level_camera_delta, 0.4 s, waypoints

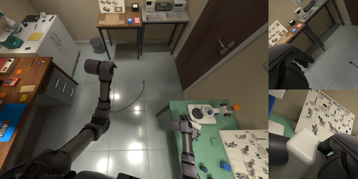R 482 870 14, 38 93 0, 84 -34 -41, 83, tips 19 -2 125, 25 97 127, 5 95 126, -15 94 124, -40 105 101. L -164 571 394, 0 100 0, -23 0 -97, 96, tips 15 12 123, 26 -105 124, 5 -106 125, -16 -106 122, -40 -102 103. Base. Head 13 65. Camera 922, 0 91 42, 100 0 0

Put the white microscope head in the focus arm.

R498496498508500497485t502537498i498487502m500487499r501486500l499503498 L500500500 B500500500
